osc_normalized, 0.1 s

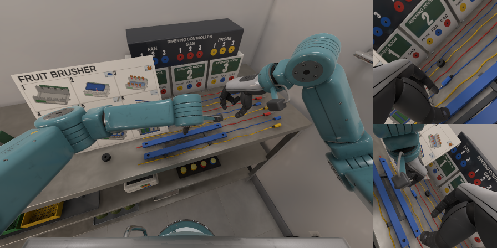R 455 -142 1033, 1 -1 -100, 73 69 0, 20, tips 15 23 124, 15 71 125, 6 44 74. L 474 12 925, 0 1 -100, -96 -28 0, 19, tips 15 -23 124, 15 -70 126, 6 -43 75. Base. Head 0 52. Camera 143 0 1357, 62 0 -78, 0 -100 0

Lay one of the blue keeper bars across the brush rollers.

[0.000, 0.000, 0.000, 0.000, 0.000, 0.000, 0.59, 0.000, 0.000, 0.000, 0.000, 0.000, 0.000, 0.000, 0.000, 0.000, -0.002, 0.001, -0.036, -0.004, -0.001, 0.007, 0.60, 0.000, 0.000, 0.000, 0.000, 0.000, 0.000, 0.000, 0.000, 0.000, 0.000, 0.000, 0.000, 0.000, 0.000]
